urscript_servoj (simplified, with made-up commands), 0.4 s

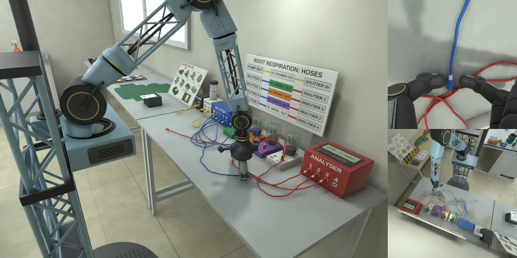R joints 15 45 -5 119 27 11 -101, 613 -180 15, 11 0 -99, 56 83 6, 22, tips 0 -24 158, 30 125 157, 0 22 160, -30 123 159. Torso joints 610. Base. Camera -23 -839 659, 46 78 -43, 86 -51 0
servoj([0.2621, 0.7892, -0.0817, 2.0743, 0.4764, 0.1971, -1.7546])
rq_move(218)
set_thumb([0.000, -0.024, 0.158])
set_index([0.030, 0.125, 0.157])
set_middle([0.000, 0.022, 0.160])
set_ring([-0.030, 0.123, 0.159])
set_torso([0.610])
set_base([0.000, 0.000, 0.0000])

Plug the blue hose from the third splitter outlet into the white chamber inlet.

servoj([0.2697, 0.8016, -0.0727, 2.0712, 0.4760, 0.1853, -1.7566])
set_ring([-0.030, 0.125, 0.156])
set_base([0.000, 0.000, -0.0002])
